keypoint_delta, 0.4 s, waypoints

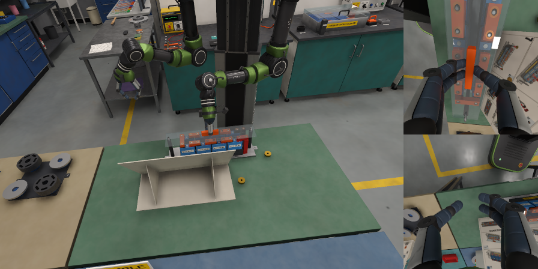R -389 594 929, 0 100 -1, 100 0 3, 29, tips 0 -23 145, 12 22 146, -12 22 146. L -14 710 767, -1 100 4, 8 4 -100, 7, tips 0 11 144, 12 -14 146, -12 -14 146. Base. Camera 859, -5 69 73, 100 7 0

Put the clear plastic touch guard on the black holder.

R500500500t500500500i500500500m500500500 L500497500500501495499500505t500503501i500497500m500496500 B500500500
